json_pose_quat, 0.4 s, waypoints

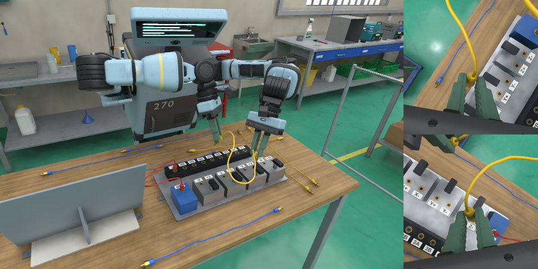R 509 -18 256, 42 10 -90, 66 -72 23, 14. L 602 76 224, 21 -35 -91, -94 -33 -9, 14. Base. Camera 1099 -416 696, -74 42 -52, 47 88 4
{"right": {"position": [0.509, -0.018, 0.256], "rotation": [0.036, 0.900, 0.375, 0.218], "gripper": 0.014}, "left": {"position": [0.602, 0.076, 0.224], "rotation": [0.083, 0.794, -0.571, 0.191], "gripper": 0.014}, "base": [0.000, 0.000, 0.000]}

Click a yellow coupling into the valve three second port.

{"right": {"position": [0.465, 0.045, 0.240], "rotation": [-0.050, 0.905, 0.220, 0.360], "gripper": 0.000}, "left": {"position": [0.590, 0.039, 0.244], "rotation": [0.179, 0.785, -0.502, 0.316], "gripper": 0.000}}
